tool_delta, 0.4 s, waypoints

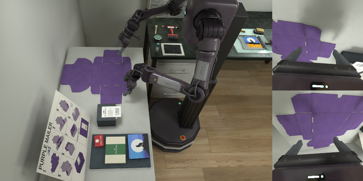R -74 1015 1155, -49 84 -24, 20 -16 -97, 110. L -14 1077 863, -42 90 8, 4 10 -99, 110. Base. Camera 1157, 4 79 61, 100 -5 0

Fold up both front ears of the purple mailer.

R575434515514511513500 L500500500 B500500500
